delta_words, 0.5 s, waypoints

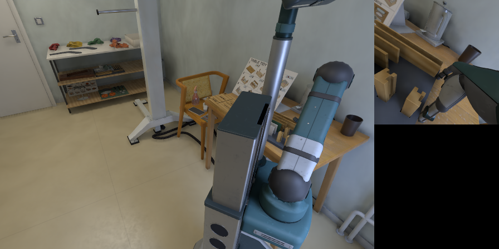R 632 708 888, -13 97 20, 82 -1 57, 65, tips 14 -10 123, 16 95 127, 6 44 74. Base. Camera 1475, -1 56 83, 100 2 0

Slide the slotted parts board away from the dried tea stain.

R left 31 away 30 tipaway 3 tipleft 2 close 1t502500500i502498500m500500500 B500500500
